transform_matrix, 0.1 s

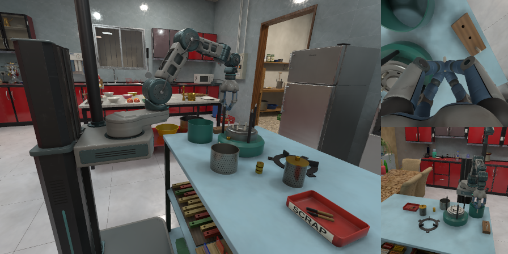R 632 145 181, 0 0 -100, 99 12 0, 2, tips 0 -9 157, 11 0 156, 0 12 157, -10 0 157. Base. Camera 72 -758 374, 33 90 -29, 94 -34 2
matrix: -0.121 0.993 0.004 0.632 0.993 0.121 0.004 0.145 0.003 0.005 -1.000 0.181; gripper: 0.002; thumb: 0.000 -0.009 0.157; index: 0.011 0.000 0.156; middle: 0.000 0.012 0.157; ring: -0.010 0.000 0.157
base: 0.000 0.000 0.000

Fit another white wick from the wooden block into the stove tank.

matrix: -0.136 0.991 -0.001 0.618 0.991 0.136 0.003 0.101 0.003 -0.001 -1.000 0.207; gripper: 0.000; thumb: 0.000 0.002 0.150; index: -0.008 0.000 0.145; middle: 0.000 -0.008 0.145; ring: 0.009 0.000 0.145
